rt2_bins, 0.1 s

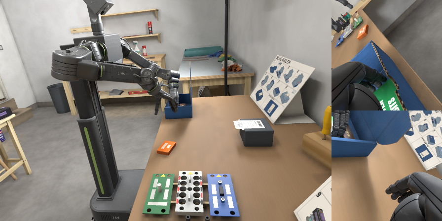R 423 -305 989, -6 -4 -100, 86 51 -7, 77, tips 13 -6 105, 18 85 106, 3 84 106, -10 84 102, -23 82 89. L 429 -13 890, 0 0 -100, 0 100 0, 81, tips 12 15 101, 17 -89 104, 3 -86 106, -11 -87 103, -23 -83 88. Base. Camera 552 -1204 1360, -13 92 -38, 99 10 -10

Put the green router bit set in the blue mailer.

0 128 121 127 128 127 115 8 128 128 128 128 128 128 128 128 128 128 128 128 128 128 128 128 128 141 128 128 128 0 128 130 127 128 126 127 128 125 127 128 126 127 128 126 127 128 128 128
